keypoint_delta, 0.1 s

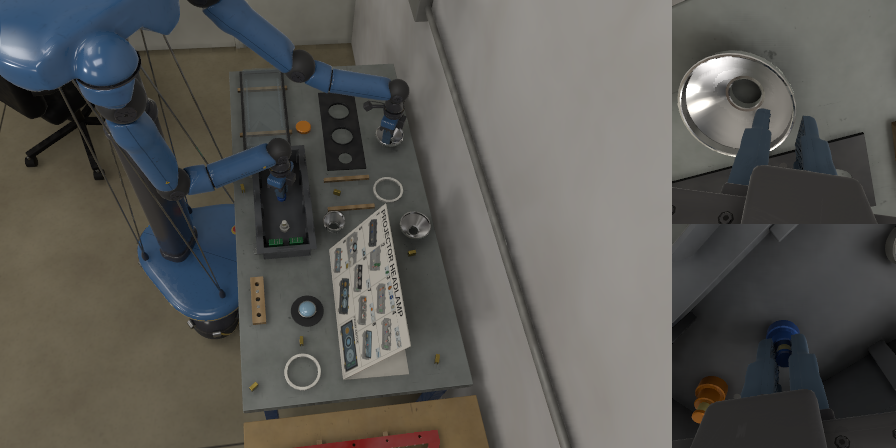R -95 1538 1032, 1 100 2, -39 2 -92, 13. L 266 1507 1256, 0 100 -1, -39 -1 -92, 23. Base. Camera 1587, 5 86 51, 100 -6 0

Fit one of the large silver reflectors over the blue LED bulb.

R498515496493501484503500507 L502501499499500499499500499 B500500500
